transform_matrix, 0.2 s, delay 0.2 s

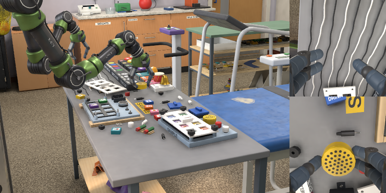R 596 36 871, 1 0 -100, -100 -1 -1, 45, tips 0 -31 145, 12 30 146, -12 31 147. L 376 547 930, 0 0 -100, 99 14 0, 46, tips 0 32 145, 12 -31 147, -12 -31 147. Base. Camera 69 -1721 1387, 28 91 -30, 95 -30 -3
right matrix: 0.013 -1.000 0.007 0.596 -1.000 -0.013 0.002 0.036 -0.002 -0.007 -1.000 0.871; gripper: 0.045; thumb: 0.000 -0.031 0.145; index: 0.012 0.030 0.146; middle: -0.012 0.031 0.147
left matrix: -0.138 0.990 0.000 0.376 0.990 0.138 0.000 0.547 0.000 -0.001 -1.000 0.930; gripper: 0.046; thumb: 0.000 0.032 0.145; index: 0.012 -0.031 0.147; middle: -0.012 -0.031 0.147
base: 0.000 0.000 0.000

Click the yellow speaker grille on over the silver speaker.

right matrix: 0.014 -1.000 0.002 0.513 -1.000 -0.014 -0.001 -0.059 0.001 -0.002 -1.000 0.880; gripper: 0.030; thumb: 0.000 -0.021 0.142; index: 0.012 0.021 0.145; middle: -0.012 0.021 0.145
left matrix: -0.138 0.990 -0.001 0.376 0.990 0.138 0.001 0.546 0.001 0.000 -1.000 0.930
